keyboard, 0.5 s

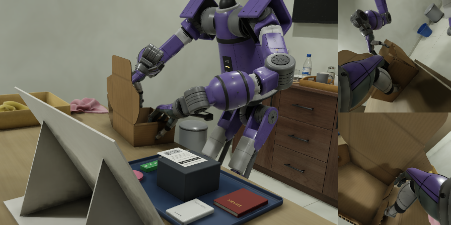R -141 329 1368, 2 100 0, -89 2 -45, 74, tips 15 2 125, 21 91 125, 4 91 125, -12 92 121. L -27 377 1168, -49 87 6, 37 26 -89, 19, tips 15 -32 125, 21 -66 125, 4 -65 125, -13 -65 121. Base. Camera 417, 1 25 97, 100 -4 0

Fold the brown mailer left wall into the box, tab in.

R> x1 thumb -1 0 0 index 0 1 1 L> d1 f4 s1 x19 thumb 1 -15 -5 index -1 9 -2 middle 1 6 -2 ring 1 1 0
